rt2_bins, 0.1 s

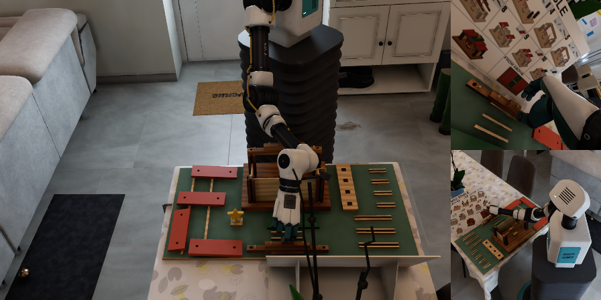R 496 -577 107, -12 -12 -99, 71 -71 0, 31, tips 15 24 124, 23 69 125, 6 70 125, -10 40 66, -21 39 59. Base. Camera 1121 -1241 1254, -60 45 -66, 66 75 -9

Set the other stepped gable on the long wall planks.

0 128 128 125 128 128 128 174 128 128 128 128 128 128 128 128 128 128 128 128 128 128 128 128 128 128
